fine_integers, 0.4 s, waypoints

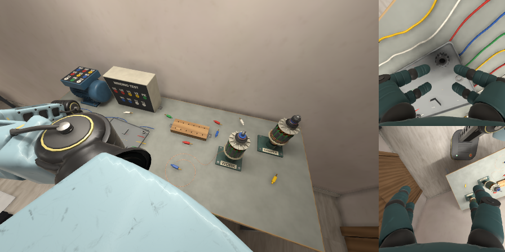R 271 -387 590, 0 0 -100, 0 100 0, 112, tips 19 -66 131, 19 66 131, -19 66 131, -19 -66 131. L 60 639 35, 0 -1 -100, 19 98 -1, 36, tips 19 26 111, 19 -26 110, -19 -26 110, -19 26 110. Base. Head 42 54. Camera 104 50 645, 44 39 -81, 67 -74 0
27116,-38658,58998,23,-31415,-14,11170,1859,-6584,13116,1857,6568,13122,-1857,6569,13122,-1857,-6569,13122,6018,63933,3531,3012,31257,-85,3583,1853,2613,11064,1857,-2589,11018,-1857,-2595,11024,-1857,2599,11029,0,0,0,7354,9427

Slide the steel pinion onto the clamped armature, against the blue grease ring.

27129,-38656,58998,22,-31402,-40,11170,1859,-6583,13116,1857,6567,13122,-1857,6567,13122,-1857,-6567,13122,6085,63952,756,3009,31254,-88,3575,1852,2570,11040,1857,-2572,11029,-1857,-2642,11035,-1857,2640,11039,-5,-10,-1,7328,9419
